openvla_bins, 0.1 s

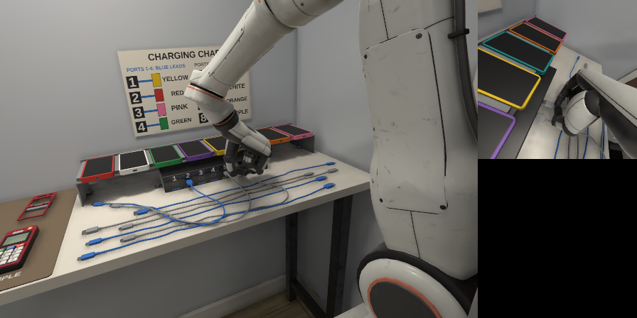R 12 51 783, -13 86 49, 93 -6 36, 0, tips 22 58 155, 27 75 158, 9 64 88, -15 62 80, -32 59 72. Base. Camera 343, -7 -93 -36

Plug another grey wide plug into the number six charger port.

127 127 128 131 130 123 0 128 127 129 128 129 129 128 128 128 128 128 128 128 128 128 128 128 128
